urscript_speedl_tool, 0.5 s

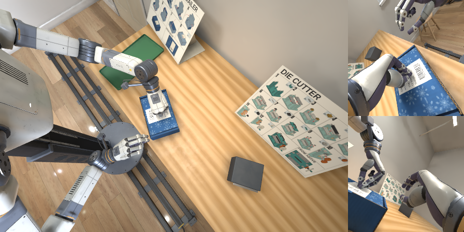R -169 659 108, 88 37 29, 35 -93 13, 20, tips 15 29 124, 24 65 125, 6 65 125, -10 40 66, -21 39 60. L -126 713 253, 1 100 0, -30 1 95, 0, tips 15 -43 122, 25 -50 126, 5 -49 125, -10 -41 60, -22 -41 55. Base. Camera 798, -6 95 31, 100 7 0

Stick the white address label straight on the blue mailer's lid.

speedl(in_tool([0.000, 0.000, 0.000, 0.00, 0.00, 0.00]), a=5) # right
rq_move(201) # right
set_thumb([0.000, 0.000, 0.000]) # right
set_index([0.000, 0.000, 0.000]) # right
set_middle([0.000, 0.000, 0.000]) # right
set_ring([0.000, 0.000, 0.000]) # right
set_little([0.000, 0.000, 0.000]) # right
speedl(in_tool([0.076, 0.000, -0.010, 0.00, 0.00, 0.00]), a=5) # left
rq_move(255) # left
set_thumb([0.000, 0.000, 0.000]) # left
set_index([0.000, 0.000, 0.000]) # left
set_middle([0.000, 0.000, 0.000]) # left
set_ring([0.000, 0.000, 0.000]) # left
set_little([0.000, 0.000, 0.000]) # left
set_base([0.000, 0.000, 0.000])
